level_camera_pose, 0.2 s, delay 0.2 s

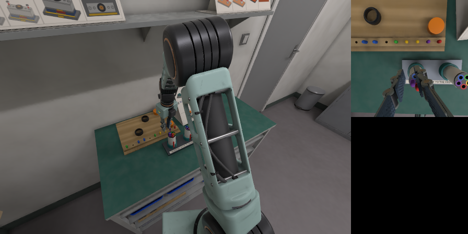R -55 569 516, -8 100 6, 73 1 68, 24. Base. Camera 735, 0 69 72, 100 0 0
R486642379492600506573501568024 B500500500

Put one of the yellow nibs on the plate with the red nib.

R475655393494600508586501551024
